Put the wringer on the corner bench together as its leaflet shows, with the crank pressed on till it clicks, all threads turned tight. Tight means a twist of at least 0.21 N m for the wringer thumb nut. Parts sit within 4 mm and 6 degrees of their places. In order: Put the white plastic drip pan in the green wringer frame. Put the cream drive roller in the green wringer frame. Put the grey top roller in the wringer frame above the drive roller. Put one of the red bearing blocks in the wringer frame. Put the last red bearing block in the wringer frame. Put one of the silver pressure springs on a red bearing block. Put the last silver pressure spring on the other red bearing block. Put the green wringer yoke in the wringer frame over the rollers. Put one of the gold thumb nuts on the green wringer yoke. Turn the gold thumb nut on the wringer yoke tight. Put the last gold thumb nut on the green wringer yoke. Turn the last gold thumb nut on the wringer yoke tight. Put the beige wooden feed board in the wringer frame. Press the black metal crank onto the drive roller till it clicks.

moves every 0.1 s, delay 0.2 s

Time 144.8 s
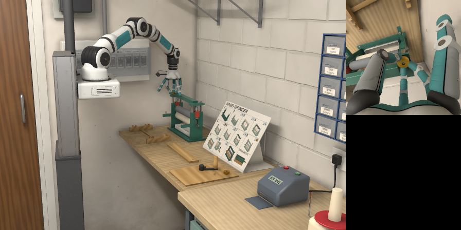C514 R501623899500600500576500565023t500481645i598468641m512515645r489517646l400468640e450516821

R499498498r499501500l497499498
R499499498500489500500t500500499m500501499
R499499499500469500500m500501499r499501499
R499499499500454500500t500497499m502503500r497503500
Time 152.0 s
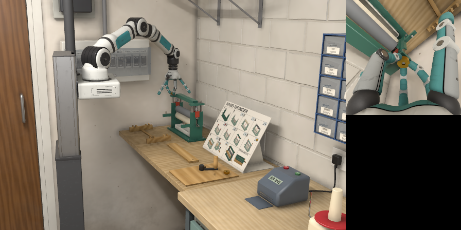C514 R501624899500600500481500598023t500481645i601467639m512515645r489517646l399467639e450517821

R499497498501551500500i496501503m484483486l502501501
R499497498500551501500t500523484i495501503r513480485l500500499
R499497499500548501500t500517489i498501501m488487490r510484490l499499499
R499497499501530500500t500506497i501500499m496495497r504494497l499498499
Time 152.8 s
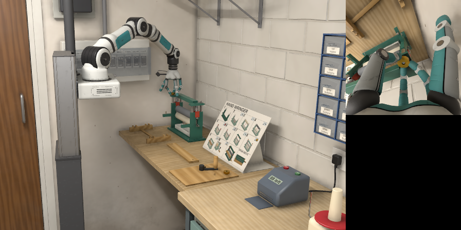C514 R501623899500600501583500556026t500479645i599468641m514515645r489518646l404469642e450516821

R499499499500458500500t500498499m501502499r498502499
R500499498500450500500t500497499m502503499r499503499
R499499498500448499500t500497500
R499499498500448499500t500499500r499501500l497499498
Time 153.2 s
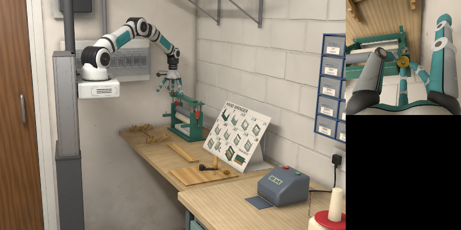C514 R501623899500600501552500586029t500478645i599468641m514517645r487519645l403468642e450516821

R499499499500448500500t500496502i509497493m501504502r498501501l491497493
R499499499500449500500t500500502i514496489m498500502r500498501l484495487
R499499498500449500500t500501502r501498501
R499498498500462500500t500503501m497497501r502497501
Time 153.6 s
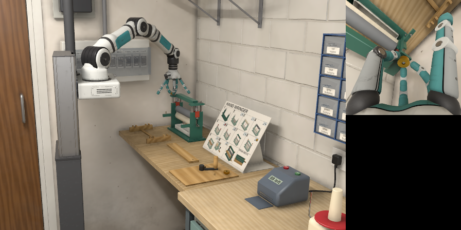C514 R501623899500600500474500597035t500474645i603467638m516521646r485521646l399467639e450516821

R499498498500483500500t500505500m497496500r503496500l496498496
Rt500504498m498496498r502497498
Rt500514493i499500500m493490494r508490494l502500502
R499499499500515500500t500514492i496501503m492489493r508489493l505502504
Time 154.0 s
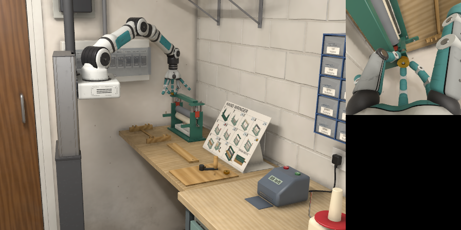C514 R501623899500600500435500576028t500478647i611464631m513518647r486518647l388464630e450517821

R499499498501536500500i494502505r508489493l507503506
R499498498501548500500t500516491i495501504m490488492r509486491l506502505
R499498498500551500500t500518489i497501502m488487490r510484490l506502505
R499498499500552500500t500521486i498500501m486484488r512482487l506502504
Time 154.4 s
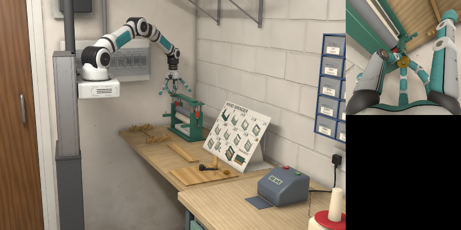C514 R501623899500600501466499594023t500481645i603467638m513515645r488517646l394466635e450516821

R499498499500552500500m486485488l506502504
R499498499500551501500t500520487i501500499r512483488
R500498499500551501500t500521487r512482488l505501503
R500498498500545500500t500514492i502499499m490490493r508488493l503501502
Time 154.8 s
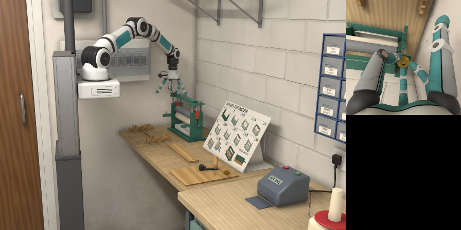C514 R501624899500600500544500590022t500482644i597468642m512515645r489516645l401468640e450516821

R499498498500526500500t500504498i502499499m497498498r502497498l501500500
Rt500499500i501499499m500501500r499500500l497499498
Rr499500500l497499498
R499498498500493500500m500501500r499500500
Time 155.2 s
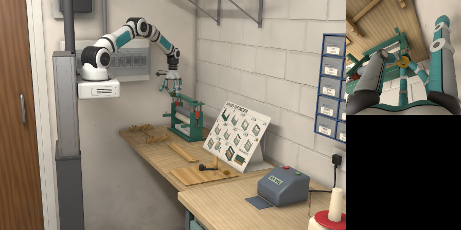C514 R501624899500600500583500556024t500481645i597468642m513516645r488517646l403469641e450517821

R499498499500473499500t500500499r500501499
R499498499501456499500t500497499i504499497m502503499r498504499l499500499
R499499498501449500500t500496499
R500499498500448500500r498503500
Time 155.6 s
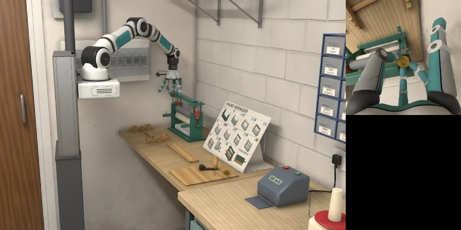C514 R501623899500600500564500577028t500478645i593469644m514517646r487518646l401468640e450516821

R500499499500449499500t500498501i506498496m501502501l495498496
R499499499500449499500t500497503i520494485m500502502r498501502l487495490
R498499498500448500500t500501502m498499501r501498501
R499499498500450500500t500503501m498498501
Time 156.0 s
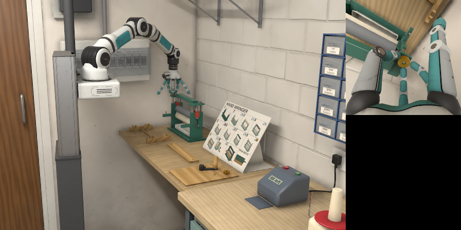C514 R501623899500600501490499600035t500475645i595469643m516520645r485521645l398467638e450516821

R500499498500467499500t500505500m497497500r503496500
R499499498500487499500t500505500i503499497m497496500r503496500l499500499
R499498499
Rt500505498i501500499m497496498r503496498l501501500
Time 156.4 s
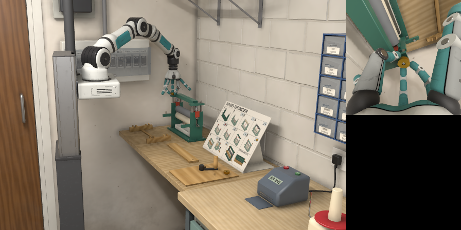C514 R501624899500600500436500577030t500478647i611464631m514519647r486519647l388463629e450516821

R499499499500502500500t500510494i498501502m494492495r506492495l503501503
R499499498500518500500i495502505m494492494r506492494l506502505
R499498498500539501500t500512494i493502506m493491495r507491495l506502505
R499498498500549501500t500514493i493502506m491490494r508489494l506502505
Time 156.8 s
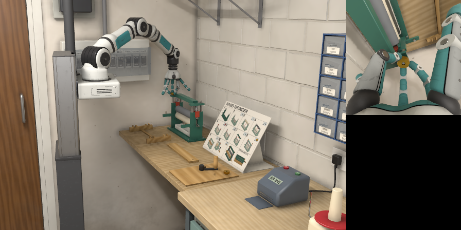C514 R501624899500600500439500579024t500481646i610465632m512516646r487517646l391465633e450516821

R499497498500551500500t500519489i494501504m488486490r510485491l506502505
R499498499500552500500t500518489i496501503m487486490
R499498499500552500500t500516491i497501502m488487491r508486492
R499497499500551500500t500514492i496501503m489490492r507489493
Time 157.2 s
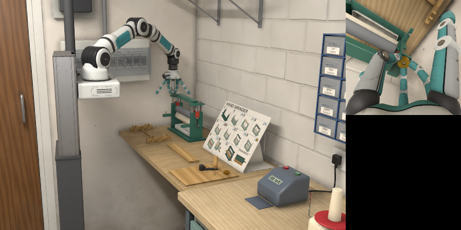C514 R501624899500600500509500600023t500482645i601467639m513515646r489517646l398467639e450517821

R500498499501551500500t500513493i498501501m490491493r506490494
R500498498501542500500t500507497m494495497r504494497
R500497498500522500500t500501500i501500499m500499500r501500500l499500500
Rt500500499i504498497m501500500r500501500
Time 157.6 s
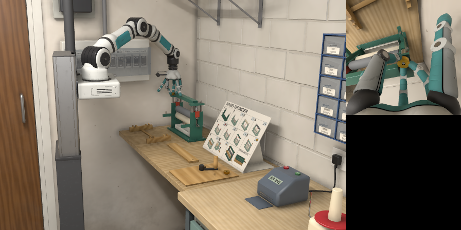C514 R501624899500600501576500565023t500482646i598468641m513515646r488517646l400468640e450517821

Rt500500499i504498497m500501500
R499499498500489500500t500500499i504498497r499501500
R499499499500468500500t500500499i504499497m500501499
R499499499500454500500t500497499m502504499r497503500
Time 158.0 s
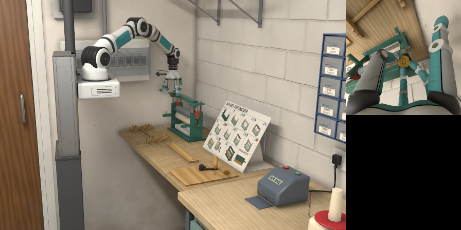C514 R501623899500600500582500558027t500479646i596468642m514516647r488518646l400468640e450516821

R499499498501449500500t500494500i511497492m503506500r496504500l495498496
R499499498501448499500t500493500i510497493m503506500r497504500l496498497
R499498498500449499500t500496501i515495488m501503500l489496491
R499498499500449500500t500502500i511496490m498499500r501498500l488496490
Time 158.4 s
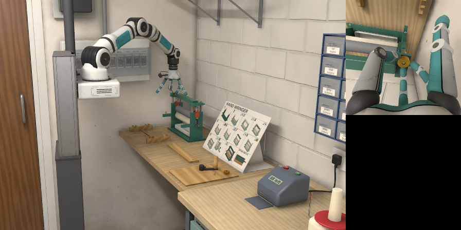C514 R501624899500600501526499597035t500475646i600468640m516521646r485521646l400468640e450517821

R499499499500448500500m498497500r502496500
R499499498500452499500t500504500m498497500
R499499498500470499500t500504500m498497500r503496500
Rm498497500r503497500
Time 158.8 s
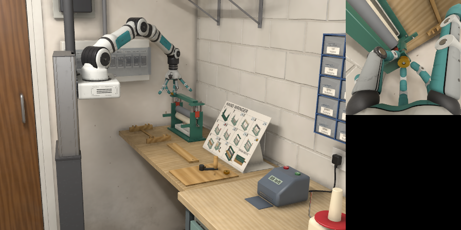C514 R501624899500600501449499586034t500475646i609464632m515521646r485520646l388464630e450517821

Rt500504500m498497500r501500500
R499499499500504500500t500501499m499499499r502498498
R499499499500522500500t500510494i502500498m494492495r507491494l502501502
R499499499500542500500t500515492i499501501m492489493r510487492l505502505
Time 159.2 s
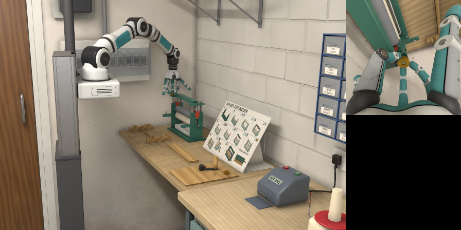C514 R501623899500600500436500577028t500479646i609464633m513518646r486518647l387463629e450516821

R499498498500550501500t500519489i496502503m489486491r511484490l507502506
R499498498501552501500t500524484i495501504m485482486r514480486l507502506
R499498498501552500500t500525482i496501503m484481485r515478484l506502505
R499497498500551500500t500524483r514480485l506502505
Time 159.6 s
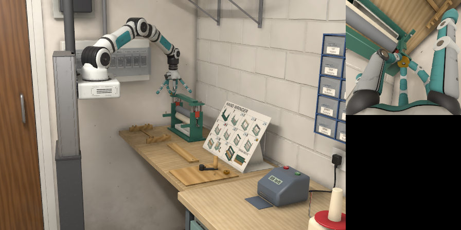C514 R501624899500600500493500600022t500482644i604467637m513516645r489516645l392465634e450517821

R499497499500551500500i499501501m485482486
R499497499500552500500t500522485i499501501m485483487r513481486
R499497499500538500500t500511493i499500500m492492494r507490494l500500499
R500497499500517500500t500500499i500499500m499500500r500499500l498499498
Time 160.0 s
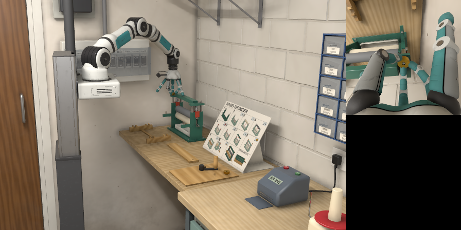C514 R501624899500600501566499575022t500482644i601467639m513515645r489516645l399467639e450516821

Rt500499500m500501500r500501500l497499498
R499498498m500501500r500501500
R499498498501485500500t500501499i502500499m500501499r500501499l500500501
R499499498500464500500t500500499m501501499r499501499l501500500
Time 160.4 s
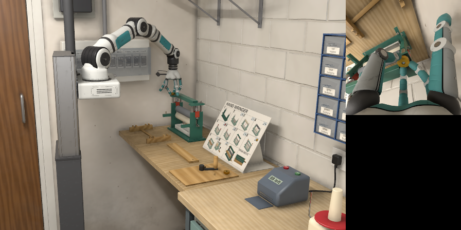C514 R501623899500600500583500556026t500479645i600467640m514516645r488517646l396466637e450517821

R499499498500452500500t500498499m502503499r498503499
R499499499500449500500m502503500
R499499499500448500500t500498499m502502500r499502500l501501502
R499499498500448499500t500498501i505498496m501501501r498502501l498500499
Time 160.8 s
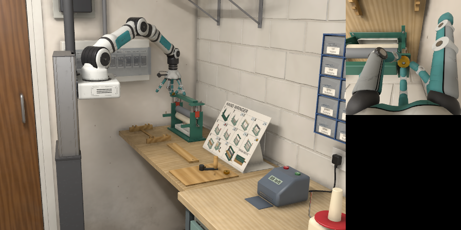C514 R501623899500600501541499591030t500478644i601467639m515519645r487519645l398466638e450516821

R499499498500449499500t500497503i512496490m500502502r499500502l490497492
R499499499500449500500t500499503m498500502r501498502
R499499499500455500500t500501502m498498501
R499499498500475500500t500504500m497496500r503496500l497499497
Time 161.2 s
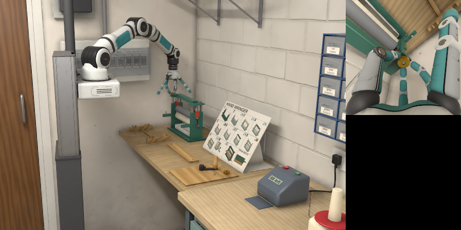C514 R501624899500600500463500593035t500475646i608465634m516521646r485521646l392465634e450516821

Rt500505500m497496500
Rt500506497m497496498r504495497
Rt500513493i497501502m493490494r508489493l504501503
R499499499500506500500t500511494i493502506m494492495l506502505
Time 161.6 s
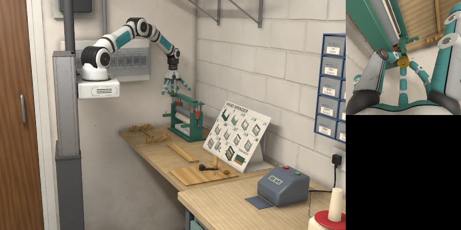C514 R501624899500600500436499577027t500479647i612463630m513518647r487518647l388464630e450517821

R499498499500526500500t500512493i494502505m493491494r508489493l506502505
R499497498500544500500t500517490i494502505m490488492r510486491l506502505
R499498498500551500500t500518489i494502505m489487491r510484490l506502505
R499498498500552500500t500519488i494502505m488486490r511483489l506502504
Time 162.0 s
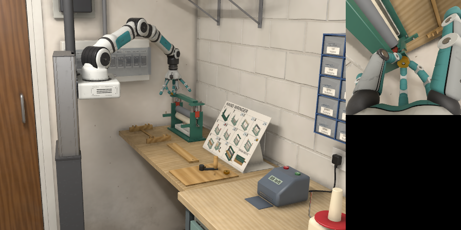C514 R501624899500600500459500591023t500481645i607465634m513515645r489516646l393465634e450517821

R499497498500551500500i494502504m488487490l506502504
R499497499500551500500r511484489l506502504
R499497499501552500500i498501501l507502504
R499497498501550500500t500516491i498501502m489489492r509486491l505501503
